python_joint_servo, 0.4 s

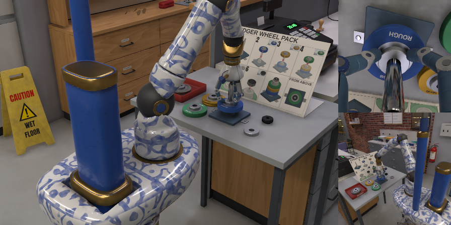R joints 30 30 41 109 -26 50 -47, 490 21 72, 0 -1 -100, 31 95 -1, 39, tips 0 -29 146, 24 13 146, -23 13 146. Torso joints 571. Base. Camera -687 -736 726, 66 60 -45, 67 -74 -2
arm.servo_j([0.516, 0.530, 0.716, 1.910, -0.456, 0.870, -0.823])
arm.gripper.move(0.039)
arm.move_thumb(0.000, -0.029, 0.146)
arm.move_index(0.024, 0.013, 0.146)
arm.move_middle(-0.023, 0.013, 0.146)
torso.move(0.571)
base.move(0.000, 0.000, 0.000)

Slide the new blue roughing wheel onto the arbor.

arm.servo_j([0.546, 0.474, 0.751, 1.878, -0.402, 0.945, -0.865])
arm.gripper.move(0.046)
arm.move_thumb(0.000, -0.034, 0.146)
arm.move_index(0.028, 0.016, 0.146)
arm.move_middle(-0.027, 0.016, 0.146)
